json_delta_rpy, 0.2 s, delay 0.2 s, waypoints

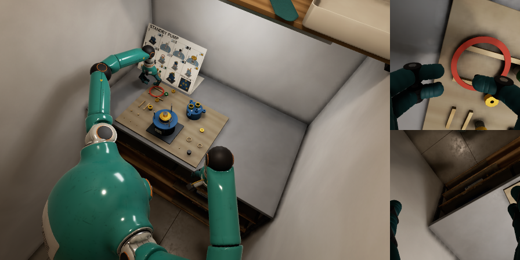R 325 -180 358, 0 0 -100, 0 100 0, 126, tips 0 -75 146, 12 74 147, -12 74 147. L 465 640 67, 1 -1 -100, 68 -73 1, 30, tips 0 27 129, 12 -19 131, -12 -20 131. Base. Camera 72 -377 1145, 36 45 -82, 87 -49 11

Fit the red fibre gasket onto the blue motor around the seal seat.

{"right": {"position": {"x": 0.2, "y": 0.0, "z": -0.1}}, "left": {"position": {"x": -1.3, "y": 1.8, "z": -1.0}, "rotation": {"roll": 0.0, "pitch": 0.0, "yaw": -6.5}, "grip": 0.18, "thumb": {"thumb_x": 0.0, "thumb_y": -5.0, "thumb_z": 0.0}, "index": {"index_x": 0.0, "index_y": 1.8, "index_z": -1.1}, "middle": {"middle_x": 0.0, "middle_y": 1.7, "middle_z": -1.0}}}
